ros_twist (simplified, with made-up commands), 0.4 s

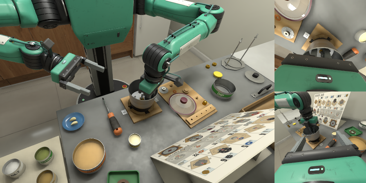R 507 -168 183, 63 73 -26, 76 -65 0, 110. L 581 25 62, -1 0 -100, 46 -89 0, 18. Base. Camera 906 -230 550, -58 35 -74, 46 89 6

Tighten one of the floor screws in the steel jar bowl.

right_twist: {linear: {x: 0.000, y: 0.000, z: 0.000}, angular: {x: 0.00, y: 0.00, z: 0.00}}
right_gripper: {position: 0.110}
left_twist: {linear: {x: -0.006, y: -0.003, z: 0.027}, angular: {x: 0.00, y: -0.01, z: 0.14}}
left_gripper: {position: 0.015}
cmd_vel: {linear: {x: 0.000, y: 0.000}, angular: {z: 0.000}}
